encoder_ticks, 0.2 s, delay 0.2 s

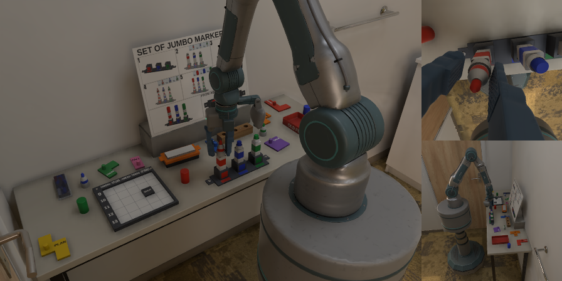R joints 9 31 134 2 16 -155, 407 -56 106, 0 1 -100, -59 -81 -1, 36. Torso joints 251. Base. Camera -233 610 784, 60 -56 -57, -70 -72 -2
2148,2397,3570,2074,2227,283,36,251,0,0,2048

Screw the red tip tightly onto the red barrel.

2146,2398,3567,2074,2231,256,20,251,0,0,2048
